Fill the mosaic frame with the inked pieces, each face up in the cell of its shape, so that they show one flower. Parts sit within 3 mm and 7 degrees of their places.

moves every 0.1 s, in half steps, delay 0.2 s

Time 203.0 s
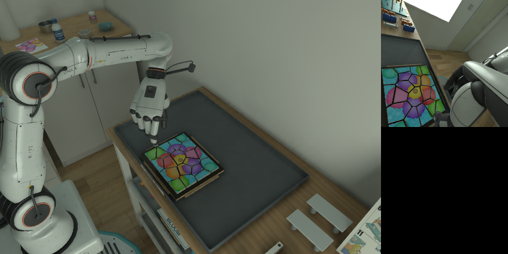C542 R468672428500600499476499403042t520523673i521611675m509562605r486557594l470555585e406586384

done
